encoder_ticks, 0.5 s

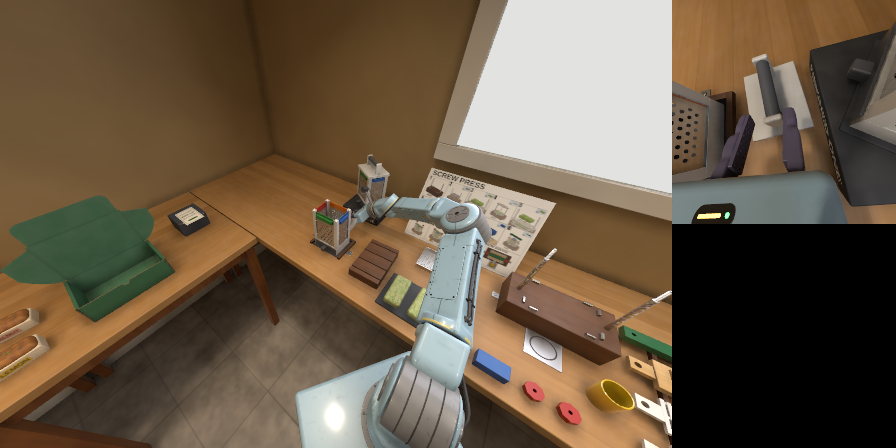R joints 51 73 54 76 2 23 94, 760 -169 75, 69 47 -55, 56 -83 0, 35. Torso joints 511. Base. Head -17 41. Camera 20 159 706, 72 -22 -66, -30 -95 0
2629,2880,2664,2912,2069,2305,3116,35,511,0,0,2048,1850,2516

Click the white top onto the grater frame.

2423,2818,2432,2709,1965,2572,3196,35,510,0,0,2048,1850,2516
